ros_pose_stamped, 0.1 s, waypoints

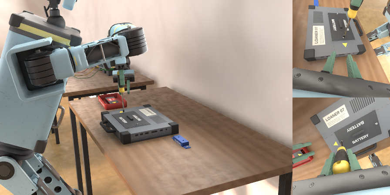R 359 153 201, 4 1 -100, -7 -100 -1, 33. L 381 280 119, -11 -76 -64, -99 16 -1, 30. Base. Camera 172 -1446 584, 18 94 -28, 98 -20 -5
right_pose: {position: {x: 0.3591, y: 0.1532, z: 0.2014}, orientation: {x: -0.999, y: 0.033, z: -0.018, w: 0.004}}
right_gripper: {position: 0.0326}
left_pose: {position: {x: 0.3812, y: 0.2795, z: 0.1185}, orientation: {x: 0.588, y: -0.690, z: 0.277, w: 0.318}}
left_gripper: {position: 0.0301}
base: {forward: 0.0000, left: 0.0000, turn_left: 0.000}

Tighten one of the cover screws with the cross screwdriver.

right_pose: {position: {x: 0.3590, y: 0.1530, z: 0.1974}, orientation: {x: -0.983, y: 0.184, z: -0.019, w: 0.000}}
right_gripper: {position: 0.0002}
left_pose: {position: {x: 0.3813, y: 0.2794, z: 0.1186}, orientation: {x: 0.588, y: -0.690, z: 0.277, w: 0.318}}
base: {forward: 0.0001, left: -0.0004, turn_left: 0.000}
